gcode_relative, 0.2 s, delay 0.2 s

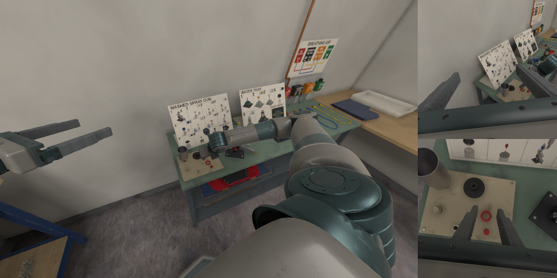R 543 -359 59, 45 -12 -89, -25 -97 0, 44. L 582 36 436, 50 -82 -28, -84 -53 6, 128. Camera 121 -51 688, 58 -44 -68, -60 -80 0

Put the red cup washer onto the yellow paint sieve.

T1 G91 G1 X0.0 Y0.0 Z-13.0 A0.1 B-0.3 C0.0 S43.7
